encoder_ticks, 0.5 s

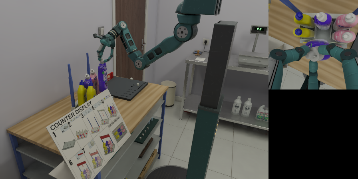R joints 4 44 105 64 -109 134, 572 104 364, 25 30 -92, -10 -94 -33, 23, tips 0 -17 152, 17 10 151, -20 12 152. Torso joints 784. Base. Camera -206 1118 718, 43 -81 -41, -88 -48 2
2097,2550,3238,2772,812,3577,23,0,-17,152,17,10,151,-20,12,152,784,0,0,2048

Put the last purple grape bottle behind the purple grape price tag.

2082,2480,3255,2732,845,3509,8,-2,2,142,-21,1,124,21,-8,119,784,0,0,2048
